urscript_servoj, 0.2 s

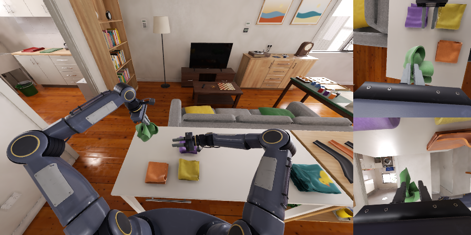R joints 22 64 30 91 45 46 47, 505 43 985, -1 98 -21, -100 -1 -1, 29. L joints 42 47 85 86 -60 85 -50, 526 195 1137, 21 -21 -96, -98 -3 -21, 7. Torso joints 574. Base. Camera 58 5 1595, 75 4 -66, 5 -100 0
servoj([0.3784, 1.1134, 0.5320, 1.5936, 0.7827, 0.7992, 0.8196]) # right
rq_move(187) # right
servoj([0.7391, 0.8117, 1.4791, 1.5032, -1.0515, 1.4792, -0.8683]) # left
rq_move(239) # left
set_torso([0.574])
set_base([0.000, 0.000, 0.0000])

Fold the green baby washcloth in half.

servoj([0.3431, 1.1003, 0.5651, 1.6119, 0.8194, 0.7547, 0.8332]) # right
rq_move(180) # right
servoj([0.7385, 0.8117, 1.4789, 1.5022, -1.0510, 1.4804, -0.8683]) # left
rq_move(237) # left
